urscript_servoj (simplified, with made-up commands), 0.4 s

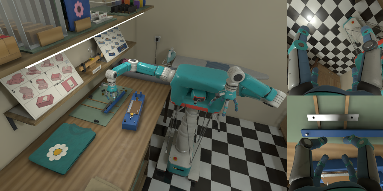R joints -35 88 43 93 -87 93 39, 281 -661 937, 6 0 -100, -69 72 -4, 49, tips 0 -31 123, 32 0 123, 0 31 123, -32 0 123. L joints 107 47 -53 94 -66 115 -11, 399 131 1165, 1 0 -100, 0 -100 0, 126, tips 0 73 123, 73 0 123, 0 -73 123, -73 0 123. Torso joints 382. Base. Camera 1274 -95 1773, -78 -23 -58, -31 95 4
right: servoj([-0.6184, 1.5402, 0.7453, 1.6200, -1.5234, 1.6232, 0.6770])
right: rq_move(155)
right: set_thumb([0.000, -0.031, 0.123])
right: set_index([0.032, 0.000, 0.123])
right: set_middle([0.000, 0.031, 0.123])
right: set_ring([-0.032, 0.000, 0.123])
left: servoj([1.8625, 0.8240, -0.9166, 1.6348, -1.1537, 2.0156, -0.1959])
left: rq_move(0)
left: set_thumb([0.000, 0.073, 0.123])
left: set_index([0.073, 0.000, 0.123])
left: set_middle([0.000, -0.073, 0.123])
left: set_ring([-0.073, 0.000, 0.123])
set_torso([0.382])
set_base([0.000, 0.000, 0.0000])

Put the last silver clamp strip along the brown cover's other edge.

right: servoj([-0.6295, 1.5231, 0.7708, 1.6346, -1.5345, 1.6344, 0.6785])
right: set_index([0.031, 0.000, 0.123])
right: set_middle([0.000, 0.032, 0.123])
left: servoj([1.8661, 0.8296, -0.9117, 1.6520, -1.1444, 2.0146, -0.1802])
set_base([-0.013, 0.000, 0.0022])
